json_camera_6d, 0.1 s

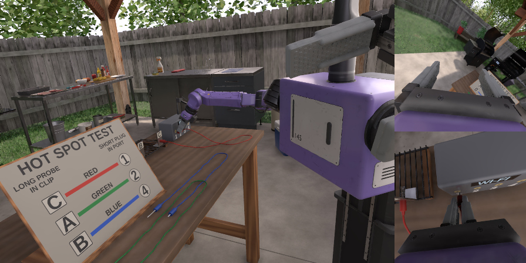R -89 -12 1476, -43 75 50, 44 -31 85, 12. L 102 -30 195, -94 33 -5, -26 -62 74, 94. Base. Camera 515, -9 -94 -32
{"right": {"position": [-0.089, -0.012, 1.476], "rotation": [-0.790, -0.580, 0.199, 0.438, -0.306, 0.845], "gripper": 0.012}, "left": {"position": [0.102, -0.030, 0.195], "rotation": [-0.217, -0.710, -0.669, -0.260, -0.619, 0.741], "gripper": 0.094}, "base": [0.000, 0.000, 0.000]}

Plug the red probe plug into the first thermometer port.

{"right": {"position": [-0.092, -0.007, 1.477], "rotation": [-0.787, -0.585, 0.195, 0.437, -0.307, 0.846], "gripper": 0.000}, "left": {"position": [0.100, -0.030, 0.195], "rotation": [-0.218, -0.711, -0.669, -0.260, -0.618, 0.742], "gripper": 0.094}, "base": [0.000, 0.000, 0.000]}
